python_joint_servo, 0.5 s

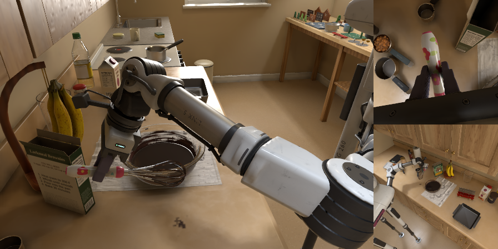R joints -23 102 76 90 102 87 -56, 837 -230 190, 48 -11 -87, -20 -98 1, 22. Torso joints 638. Base. Camera 866 244 559, -38 -77 -51, -89 45 -1
arm.servo_j([-0.410, 1.782, 1.330, 1.570, 1.779, 1.511, -0.971])
arm.gripper.move(0.022)
torso.move(0.638)
base.move(0.000, 0.000, 0.000)

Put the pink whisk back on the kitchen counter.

arm.servo_j([-0.351, 1.640, 1.455, 1.364, 1.663, 1.569, -0.818])
arm.gripper.move(0.000)
